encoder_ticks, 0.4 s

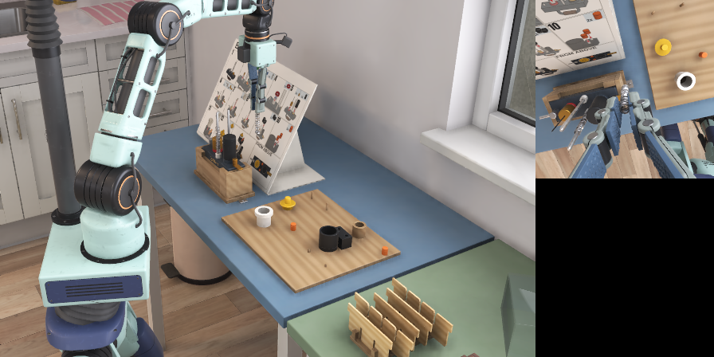R joints -57 29 -12 70 6 81 21, 397 419 280, 1 1 -100, 41 -91 -1, 12. Torso joints 409. Base. Camera 188 -1323 1001, 12 87 -48, 99 -13 1
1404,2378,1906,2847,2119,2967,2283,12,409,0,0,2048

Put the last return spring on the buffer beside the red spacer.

1346,2426,1928,2669,2120,3097,2379,8,409,0,0,2048
